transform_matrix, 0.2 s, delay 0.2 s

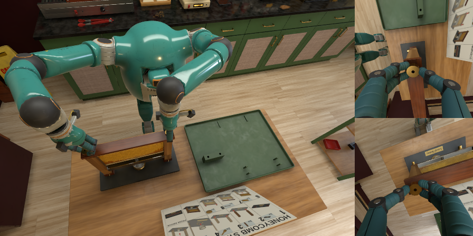R 506 -330 1168, -1 1 -100, 25 97 0, 17, tips 0 -16 144, 12 17 146, -12 18 146. L 506 -33 1166, 0 -1 -100, 99 -16 1, 17, tips 0 18 144, 12 -17 146, -12 -16 145. Base. Camera 789 -107 1742, -50 18 -85, 25 97 6
right matrix: -0.967 0.254 -0.007 0.506 0.254 0.967 0.007 -0.330 0.009 0.005 -1.000 1.168; gripper: 0.017; thumb: 0.000 -0.016 0.144; index: 0.012 0.017 0.146; middle: -0.012 0.018 0.146
left matrix: 0.163 0.987 0.005 0.506 0.987 -0.163 -0.005 -0.033 -0.005 0.006 -1.000 1.166; gripper: 0.017; thumb: 0.000 0.018 0.144; index: 0.012 -0.017 0.146; middle: -0.012 -0.016 0.145
base: 0.000 0.000 0.000

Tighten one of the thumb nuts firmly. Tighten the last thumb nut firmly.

right matrix: -0.393 0.919 -0.007 0.505 0.919 0.393 0.010 -0.329 0.012 -0.003 -1.000 1.169; gripper: 0.002; thumb: 0.000 0.013 0.128; index: 0.012 -0.006 0.135; middle: -0.012 -0.005 0.135
left matrix: 0.871 0.491 0.002 0.505 0.491 -0.871 -0.007 -0.034 -0.002 0.007 -1.000 1.166; gripper: 0.002; thumb: 0.000 -0.011 0.129; index: 0.012 0.007 0.135; middle: -0.012 0.006 0.136
